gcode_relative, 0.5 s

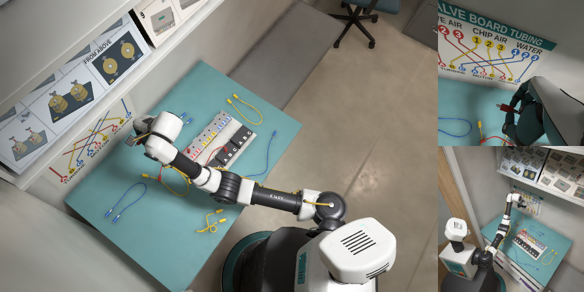R 673 -298 295, 12 21 -97, 72 -69 -6, 2, tips 18 34 106, 18 58 108, 7 44 66, -10 42 59, -22 41 53. Base. Camera 386 102 1272, 3 -41 -91, -98 -18 5

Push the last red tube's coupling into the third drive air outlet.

G91 G1 X-2.3 Y1.5 Z1.8 A0.0 B0.0 C0.0 S0.2
M100 (base) 8.0 -3.0 -1.1
